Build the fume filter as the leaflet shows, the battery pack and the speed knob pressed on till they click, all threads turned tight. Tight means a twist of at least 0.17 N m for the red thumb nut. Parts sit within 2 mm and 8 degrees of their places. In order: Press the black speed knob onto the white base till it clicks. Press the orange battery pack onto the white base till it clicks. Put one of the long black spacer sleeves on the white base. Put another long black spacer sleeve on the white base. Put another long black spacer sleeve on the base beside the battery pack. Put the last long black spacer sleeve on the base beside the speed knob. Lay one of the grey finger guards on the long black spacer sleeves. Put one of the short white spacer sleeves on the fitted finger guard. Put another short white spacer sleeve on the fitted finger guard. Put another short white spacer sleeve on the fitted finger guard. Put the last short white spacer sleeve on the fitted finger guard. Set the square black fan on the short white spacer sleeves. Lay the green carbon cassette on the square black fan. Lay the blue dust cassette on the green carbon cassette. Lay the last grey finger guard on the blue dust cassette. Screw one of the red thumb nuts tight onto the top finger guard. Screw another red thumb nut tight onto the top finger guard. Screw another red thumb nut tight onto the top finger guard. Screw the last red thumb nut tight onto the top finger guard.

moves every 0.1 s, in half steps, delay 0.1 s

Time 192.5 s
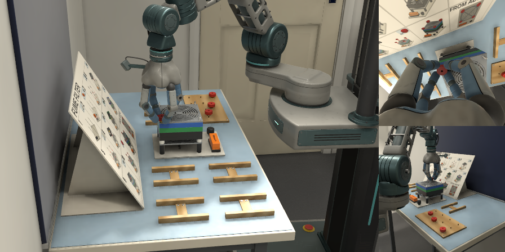C526 R483644559500600500582500557021t500480659i520500658m500520659r479500658e532560608

R500500500500550500500t500508496r511500495
R500498500500596500500i491500496
R500498500500618500500i490500496m500489495e501502502
R500498500500620500500t500508496i489500495m500488494r512500494
R500498500500622500500t500509496i487500494m500486494r513500494
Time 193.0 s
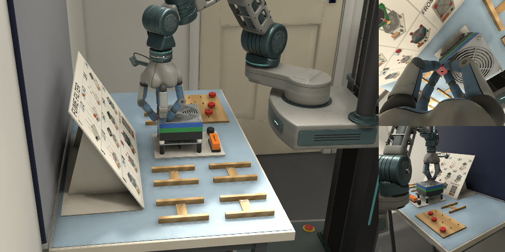C526 R483644559500600500600500503019t500482657i519500657m500520657r481500657e532560608

R500498500500622500500
R502498499498622501500
R502498499500622500500e501502502
R499498498500622500500
R499498498500622500500
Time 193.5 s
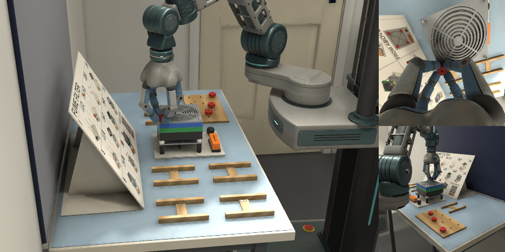C526 R483644559500600500556500417019t500482657i519500657m500519657r481500657e532560608

R499498498500622500500
R499498498500622500500e500500500
R499498498500622500500
R500498500498622501500
R499498498498622501500
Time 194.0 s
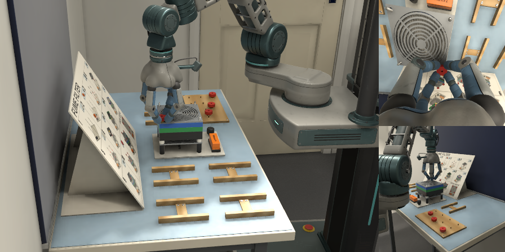C526 R483644559500600501440500420019t500482657i519500657m500519657r481500657e532560608

R499498498500622500500e501502502
R499498498500622500500
R500498500500622500500
R500498500498622501500
R500498500498624501500e502500503
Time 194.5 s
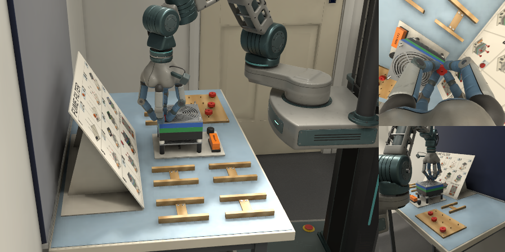C526 R483644559500600501402500519019t500482657i519500657m500519657r481500657e532559608

R500498500500624500500
R500498500500622500500
R500498500500622500500
R500498500500624500500
R500498500500624500500e502502503
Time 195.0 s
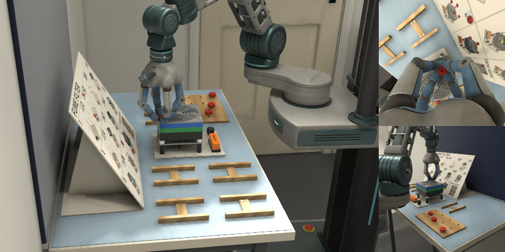C526 R483644558500600500474500597019t500482657i519500657m500519658r481500657e532559608

R500498500501616502500
R500498500501574502500
R500498500500528500500
Rm500484492
hold
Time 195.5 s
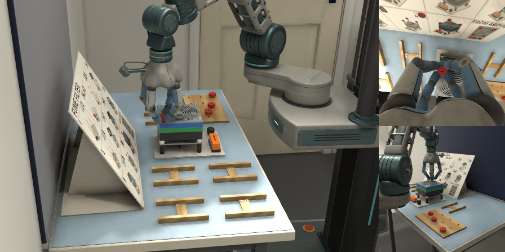C526 R483644558500600501549499587019t500482657i519500657m500520658r481500657e532559608

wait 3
R503498501
hold
hold
R501496502500498500500t500506497i490500495m500488494r510500495
Rt500502499i497500498m500496498r503500498
R500498500500498500500t500499500i501500500m500501500r499500500
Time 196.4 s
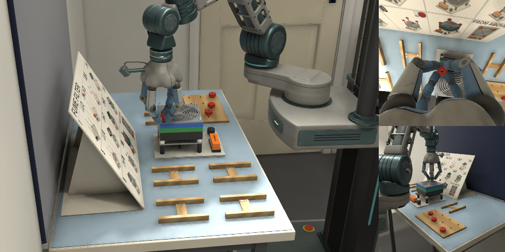C526 R483644559500600500549500587019t500482657i519500657m500520658r481500658e532559608

R500498500500490500500t500497500i503500500m500503500r497500500
R500498500500452500500t500495500i505500500m500505500r495500500
R500498500500410500500t500494500i506500500m500505500r494500500
R500500500500388500500i503500500m500503499r496500500
R500500500500382500500t500505500i495500500m500494499r505500500
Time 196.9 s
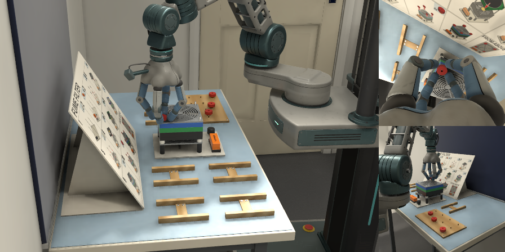C526 R483643559500600500506500600031t500476658i525500657m500525658r475500658e532559608

R500500500500382500500t500505500i495500500m500494500r506500500e498510501
R500500500500390500500t500506500i495500500m500495500
R501500502500430500500t500506500i495500500m500499500r501500500
Rt500501499i495500500m500501499
Rt500500499i495500500
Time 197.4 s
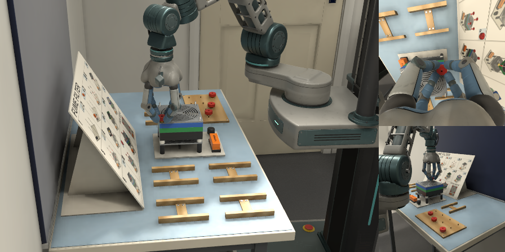C526 R483643558499600500428500570021t500481658i519500658m500521658r479500658e532559608

Rt500504498i497500498m500495498r506500497
R500500500500500500500t500508498i493500496m500490497r511500496
Rt500509497i491500495m500488496r512500495
R498500501500526500500m500490496
R498500501500570500500
R498500501500576500500
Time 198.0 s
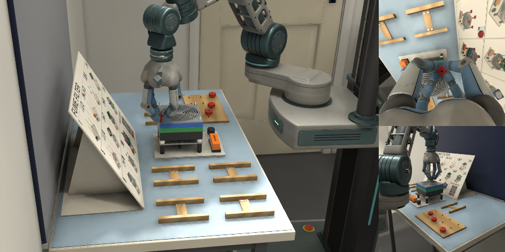C526 R483643558500600500438500579019t500482658i518500657m500520657r480500658e532559608

R498500501500544500500t500508496i489500495m500488495r512500495
Rt500509496i488500494m500486494r515500493
Rt500510495i487500493m500485493r516500492
hold
Rt500505498i494500497m500492497r508500497
R501500502500498500500t500499500i501500500m500501500r500500501
Rt500497500i502500500m500502500r498500500
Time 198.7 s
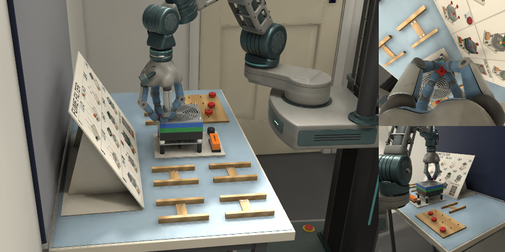C526 R483643558500600500463500593019t500482658i518500657m500521658r479500658e532559608

R501500502t500496500i504500500m500504500r496500500
Rt500492500i508500500m500508500r492500499
Rt500492500i508500500m500506500r494500499
Rt500495499i505500500m500503499r497500499
hold
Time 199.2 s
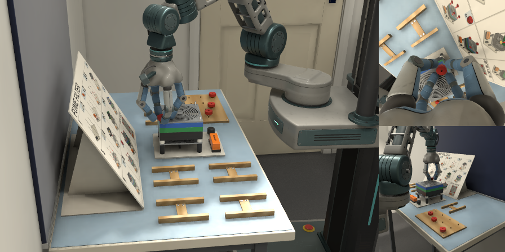C526 R483643559500600500462500593034t500474658i525500657m500527658r473500658e532559608

Rt500501500m500499500r501500500
hold
R500502500
hold
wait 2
R501484502500498500500
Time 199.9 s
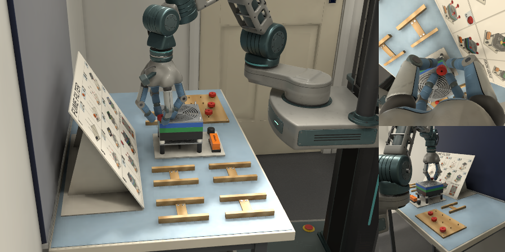C526 R483644559500600500462500593035t500473658i527500657m500527658r473500658e532559608

R504466507500494500500
R513442523500480500500
R523426542500462500500
R536432569500440500500
R547452588502424499500
